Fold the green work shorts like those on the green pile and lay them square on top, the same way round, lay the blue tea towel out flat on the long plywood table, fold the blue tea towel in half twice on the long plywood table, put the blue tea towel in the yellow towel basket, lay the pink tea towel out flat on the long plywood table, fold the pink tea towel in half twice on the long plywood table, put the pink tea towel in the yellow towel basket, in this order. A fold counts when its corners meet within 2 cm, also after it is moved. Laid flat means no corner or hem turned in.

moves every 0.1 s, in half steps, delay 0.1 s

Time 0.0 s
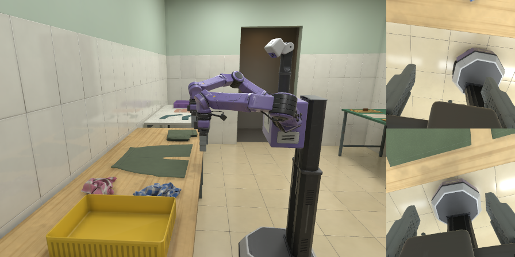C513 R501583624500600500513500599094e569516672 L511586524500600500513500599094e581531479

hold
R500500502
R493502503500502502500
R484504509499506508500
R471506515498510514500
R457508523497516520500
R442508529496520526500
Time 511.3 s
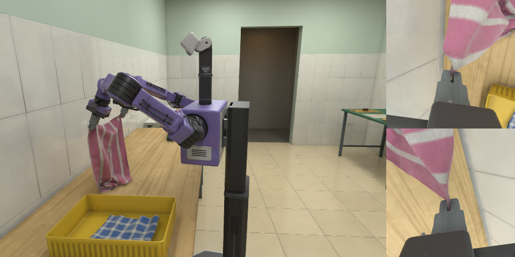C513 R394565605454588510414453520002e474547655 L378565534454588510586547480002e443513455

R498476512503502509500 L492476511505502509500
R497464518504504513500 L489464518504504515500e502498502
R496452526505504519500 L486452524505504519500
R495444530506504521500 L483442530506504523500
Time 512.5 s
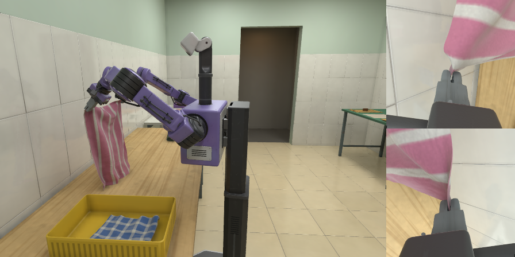C513 R392542617431569522434427519002e480544660 L371542546431569522566572481002e445509458

R497434532508506526500 L480434531508506526500e502492513
R497434532508506524500 L482434531508506526500e502492514
R497438532506504523500 L483438530508504524500
R497446528506504521500 L483444526506504521500
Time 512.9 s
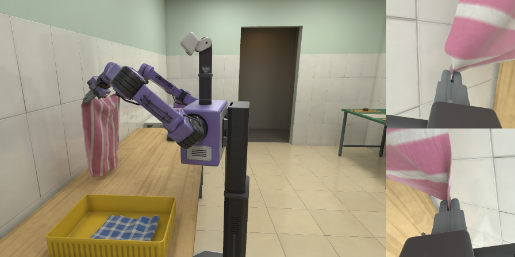C513 R392532622423558527445419518002e482543661 L368532551423558526555581482002e445508460

R498458522505504517500 L488456520505504517500
R498470514 L491470515504502513500
R499482508501502506500 L497482508
hold
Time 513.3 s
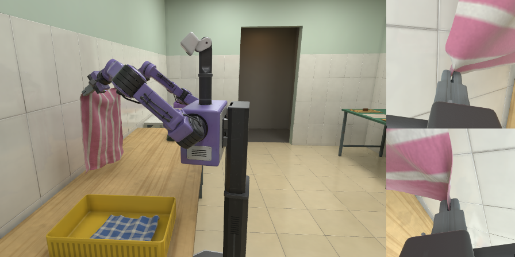C513 R391526625419551529452414517002e483542662 L366525554419551529548586483002e445507462

hold
hold
L500500500
hold
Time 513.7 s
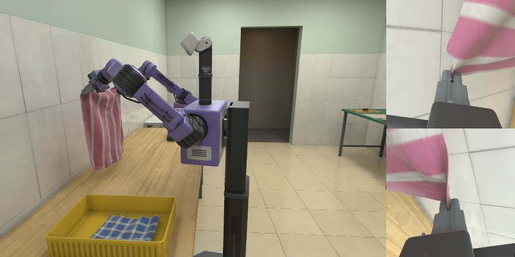C513 R391525625419550530453413517002e484542662 L366524554418550529547587484002e445507462

hold
hold
hold
hold
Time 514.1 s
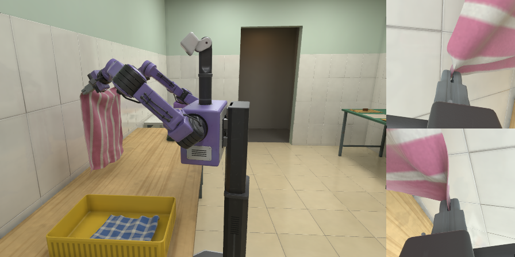C513 R391525625419550530453413517002e484542662 L366524554418550529547587484002e445507462

hold
hold
hold
hold
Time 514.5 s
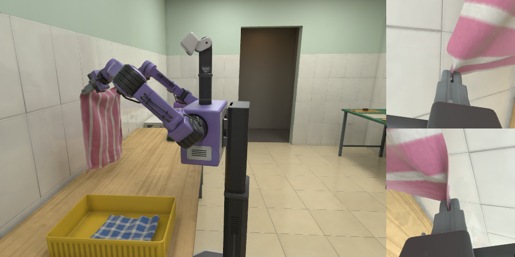C513 R391525625419550530453413517002e484542662 L366525554418550529547587484002e445507462

R496500499 L496500499 B499500499
R492500499 L494498499 B497500499
R490500500e489506494 L490498500 B495500498
R486498500500498500500 L488498500 B494500497
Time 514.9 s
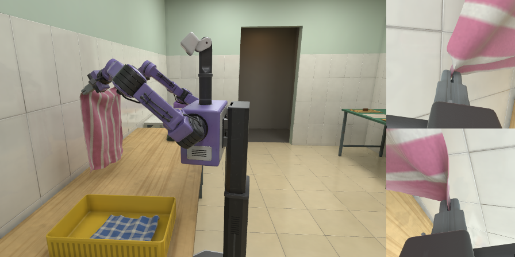C513 R391525625419550530453413517002e484542661 L366525554418550529547587484002e446507462

R482498501 L484498499 B493500497
R475500502 L478500500 B491500496
R472500499 L474500498 B490500496
R468498497502498502500 L472500497500498500500 B489500495
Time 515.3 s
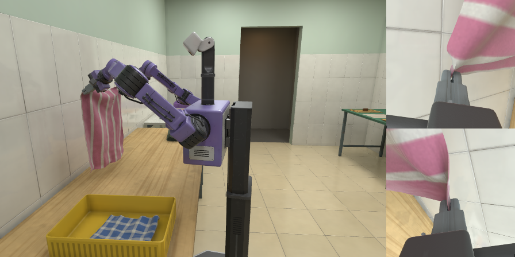C513 R392525626419550530453414517002e486543660 L366524555419550530547587483002e447507463

R466498498 L470498495 B488500495
R460498497 L466500496 B486500494
R456500497500496500500e473504481 L462498496500498502500e484512511 B486500494
R454498496e471504479 L461498493500496502500e484514513 B485500493
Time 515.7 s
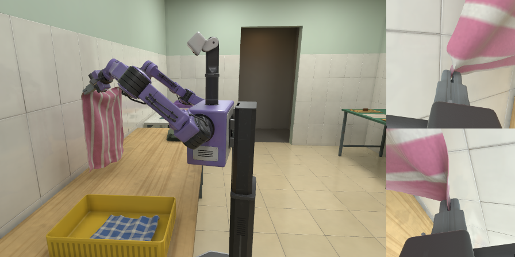C513 R393525627419550531453413517002e491543656 L367525556419550531547586483002e450508465

R450500496500496500500e470504477 L457500493 B484500493
R448500495e470500475 L455500492 B483500493
R446500493500496502500e470500475 L455498490500496500500 B483500493
R446498493e468498472 L455498490 B483500492
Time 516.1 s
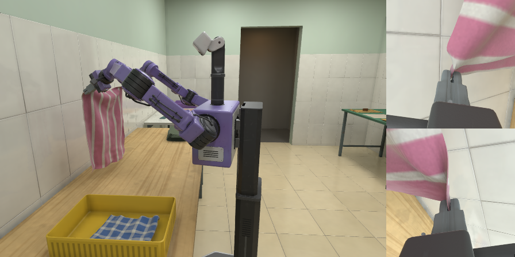C513 R394525627419550531453413518002e495543652 L367525556419550531547587482002e453511468

R444500494500496500500e469498470 L453500490500496500500 B483500492
R442500494500496500500 L453502490500496502500 B483500493
R442500492500496500500 L451500490500496502500 B483500493
R443498490500496502500 L451500488500496502500 B483500493
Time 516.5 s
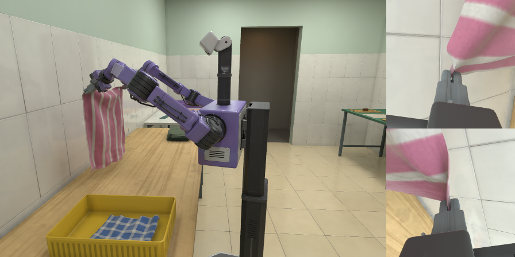C513 R394525628419550531453414518002e499542647 L367524557419550531547587482002e455512470

R445498491500496502500 L453498488502496500500 B484500493
R446498493500496502500 L455498488502496500500 B484500493
R448500493 L457500489500496500500 B485500493
R450500494502496500500e474496465 L457500489 B486500493
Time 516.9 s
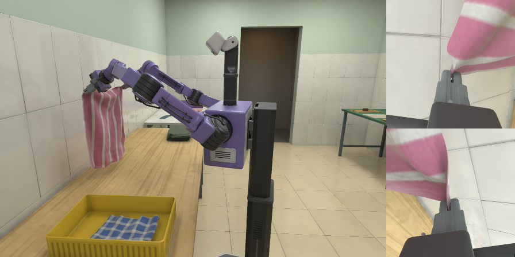C513 R394524627419550531453413518002e503541641 L367524557419550531547587483002e459514473

R453498492502496500500e472498463 L461498489500496502500 B487500494
R455500492 L463500490 B487500495
R457500491500496500500 L466498488500496500500 B488500496
R463500490 L470500487500496500500 B490500496
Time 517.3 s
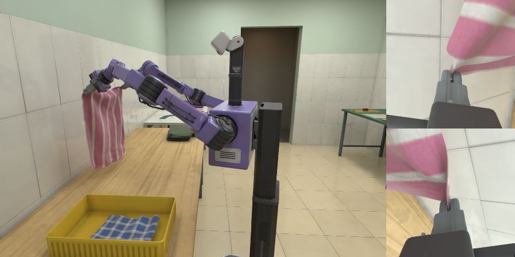C513 R393525628419550531453413517002e506540634 L367525557419550531546587482002e462516476

R467498490500496502500 L473500489 B491500496
R470500495 L475500492 B492500496
R474500496 L479500492500498500500 B494500497
R479498494 L485498491 B495500498
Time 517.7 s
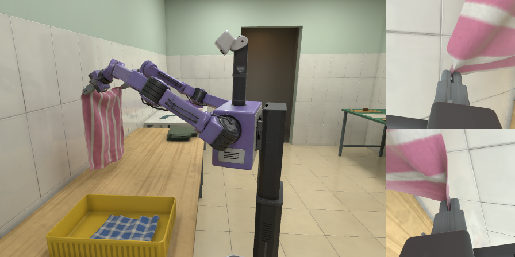C513 R392525627419550530453413517002e508539629 L366525556419550530547587482002e464517478

R483500491500498500500 L488500490500498500500
R487500492 L491500490 B498500500
R491500490 L495500491500498500500
L497500493
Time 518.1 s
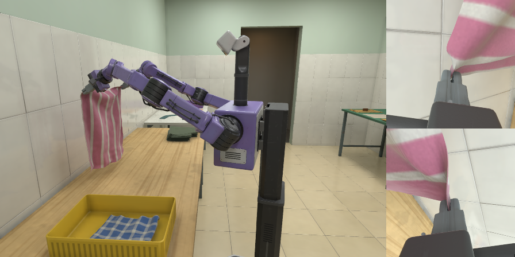C513 R391524626419550530453413517002e508538625 L366524555419550530547587483002e465518479

hold
hold
hold
hold
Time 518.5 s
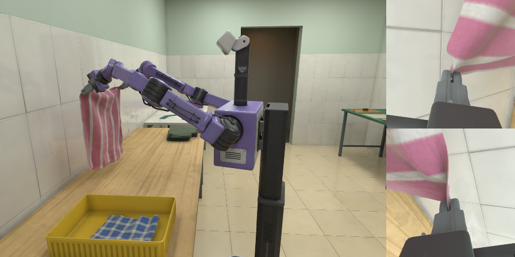C513 R391525625419550530453413517002e508537625 L365524554419550529547587483002e465518478

hold
hold
hold
hold
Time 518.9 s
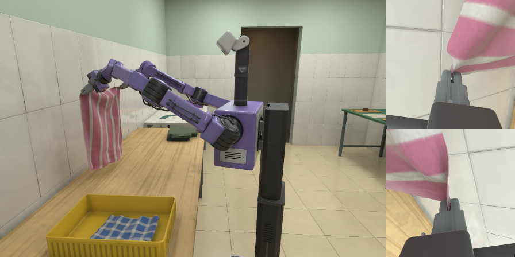C513 R391525625419550530453413517002e508537624 L365524554419550529547587483002e465518478

hold
hold
hold
hold
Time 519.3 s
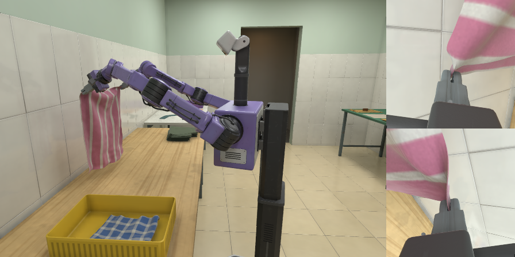C513 R391525625419550530453413517002e508537624 L365524554419550529547587483002e465518478

hold
hold
hold
R498502502 L496502501
R493506505 L491506503
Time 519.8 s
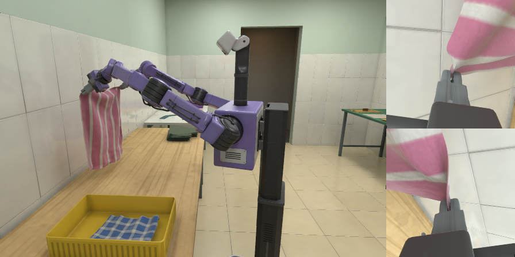C513 R391525625419550530453413517002e508537625 L365524554419550529547587483002e465518478

R486514510 L483514505
R480522513502500502500 L476522508502500502500
R475532516 L472532509501500504500
R477542518501500504500 L472542509
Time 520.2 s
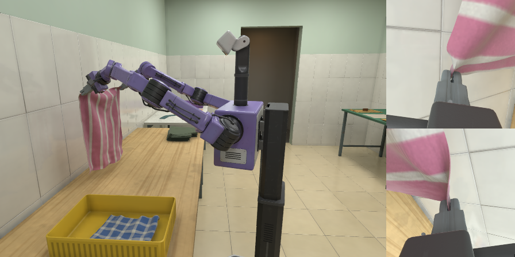C513 R389526626418550530453413517002e507538624 L363526555419550529547587483002e464519480

R481548517 L477548506501500504500
R487554514501500504500 L483554505501500504500
R497556508e504536525 L494558501
R506560503e509542532 L505562497
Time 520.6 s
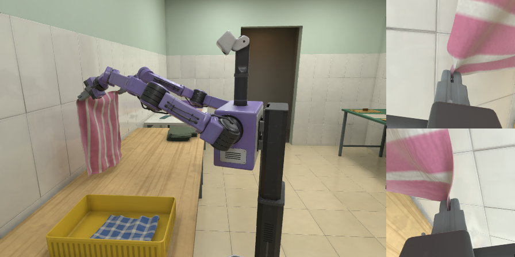C513 R386534629417548530455412516002e507542626 L359534556417548530545588484002e463522481

R525564496498500500500 L524564488500500500500
R543568487498500498500 L542568483498500498500e502496443
R562570482499500496500 L559568476499500496500
R571570478499500494500 L569570473497500493500
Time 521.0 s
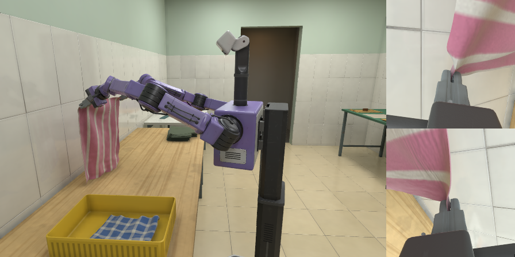C513 R388543629417548530455412517002e509547631 L361543555417547530545588484002e463522476

R575570476497500491500 L572568472497502491500
R573572476496500489500e541532548 L572570472498500489500
R573570476496500489500e541534544 L572568472496500489500
R573570474496500489500e540532539 L574568472496500489500
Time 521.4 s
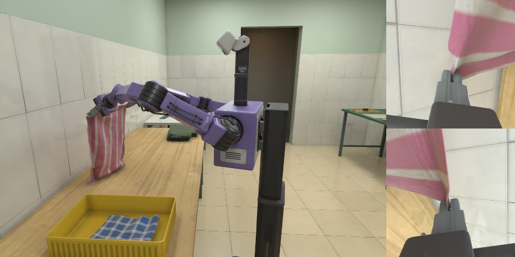C513 R399554625419551530452414517002e516553641 L372554551419551530548586483002e464520466

R578566473496500489500e540526537 L576568472496500489500
R580564471496500489500e541524533 L578566471496500489500e507504469
R580564471496500489500e541522531 L580562471496500489500e510504455
R578562471496500489500e540516529 L578560471496500489500
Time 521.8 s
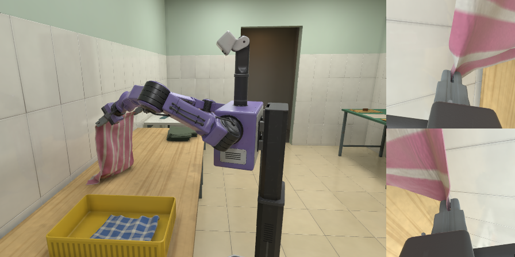C513 R410564621422555528448417519002e523558647 L383564546422556528552583481002e466520458

R571554474498500489500e536516524 L571552474497500491500
R563546478497500491500 L561544478497500493500
R547532484497500493500 L545532485499500494500
R532522489499500494500 L532524489499500496500
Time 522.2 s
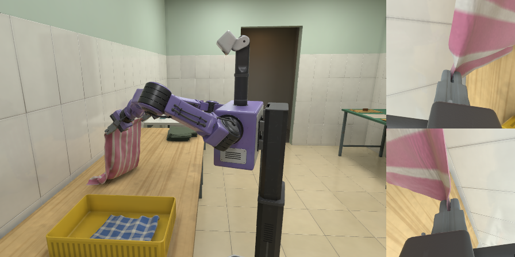C513 R422573617424559527444420520002e529560651 L395573542425560527556580480002e468520452

R517512493
hold
hold
hold
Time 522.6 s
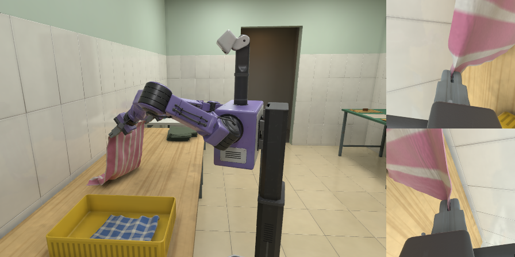C513 R426576616426561527442421521002e531561652 L399576541426561527558579479002e468520450

hold
hold
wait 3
R507504497 L506504499
R513508496498500498500 L513508496498500498500
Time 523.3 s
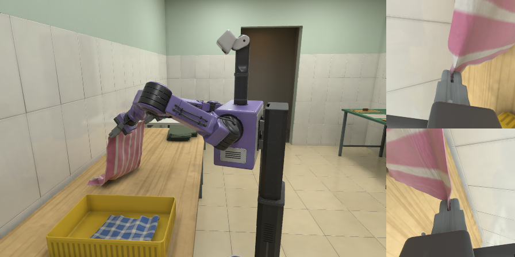C513 R426576616426562527442421521002e531561652 L399576541426561527558579479002e468520450

R524518492 L524518492499500496500
R535528488497500493500 L537528486497500493500
R550542480497500491500 L550540480497500491500e507508481
R565554477496500489500 L565552477496500489500e508512477
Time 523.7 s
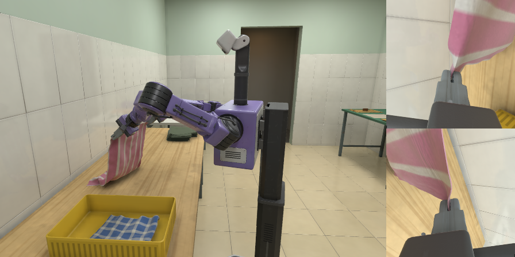C513 R430580614427564526440423522002e533561653 L403580539427563526560577478002e469520448

R575566474496500487500 L576564472494500487500e506514477
R584572472494500487500 L584572472494500485500
R586578470494500485500 L586578470493500485500
R589582468495500483500e534520514 L589580468495500483500
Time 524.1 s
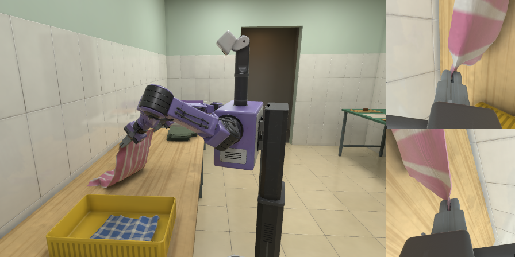C513 R441589610431568525436427523002e537563655 L414588535431568525564573477002e470522445

R587582468495500483500e533526512 L587582468493500483500
R587582468495500483500 L587582468495500483500
R587584468493500483500 L587584468493500483500
R586586470493500483500 L587586468493500483500e491522494
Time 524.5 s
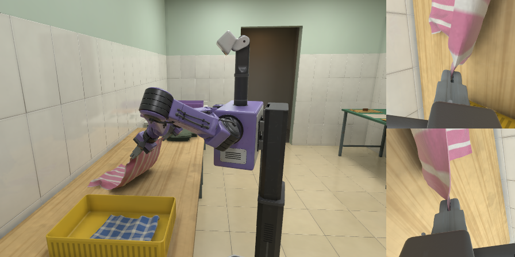C513 R454601605437574523430433525002e542567657 L427601530437575523570567474002e470524443

R586590470493500481500 L587590468493500481500e488524498
R586592470493500481500 L587592468493500481500e485530506
R584594470494500479500 L585594468494500479500e483530505
R582594469494502479500 L584594470493500481500e478532510
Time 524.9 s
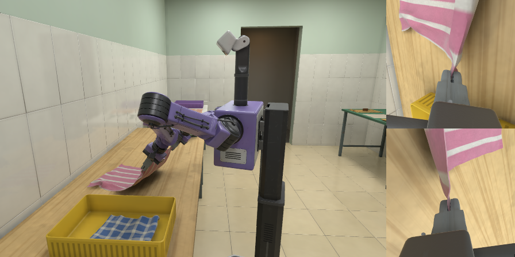C513 R469617600446582519423442528002e547571658 L442617525446582519577557472002e467528443

R580590471492500478500 L580590471491500480500e477534514
R578586473491500480500 L578584473491500480500e477534516
R571576476493500481500 L571576474494500479500e482530513
R567568477493500481500 L567568475493500481500e483528515
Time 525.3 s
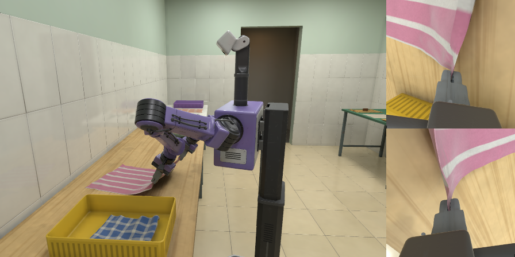C513 R480629596454587516418451530002e550574658 L453629521454587516582549470002e465532444

R561562478493500481500 L561562478493500481500
R559558478493500481500 L558556480493500483500
R552550482495500483500 L552550482495500483500
R545542483494500485500 L545542483494500485500
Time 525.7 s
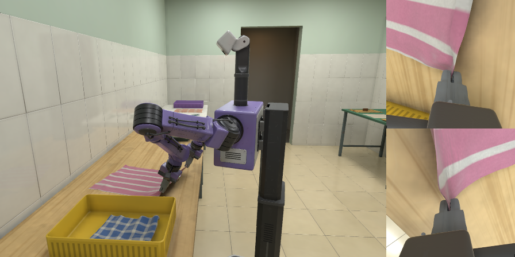C513 R490640592464592513413462531002e552578657 L463640517464592513587539468002e462537448

R537532488496500487500 L537534486496500485500
R528526489496500489500 L528526489496500489500
R519518493497500491500 L520518491497500491500
R513512494497500493500 L513510494497500493500
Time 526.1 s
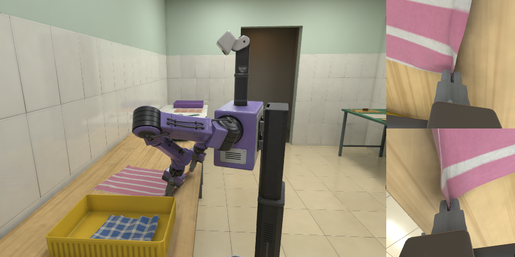C513 R495644591469594511411467532002e552579657 L468644516469595511589533468002e461539448

hold
L504502499
hold
hold
hold
